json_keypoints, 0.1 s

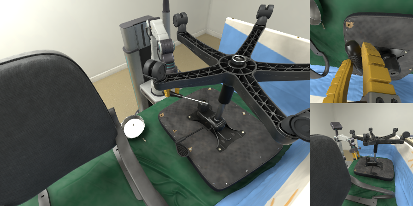R 372 -128 971, 29 -12 -95, -24 95 -19, 39. Camera 837 -494 1549, -59 33 -74, 56 82 -9
{"arm": {"points": [336.6, -113.6, 1084.5, 378.7, -156.2, 976.5, 364.7, -99.9, 964.9]}}

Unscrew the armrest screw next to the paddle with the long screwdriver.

{"arm": {"points": [335.4, -111.9, 1086.5, 387.5, -151.6, 982.9, 370.0, -107.7, 969.0]}}
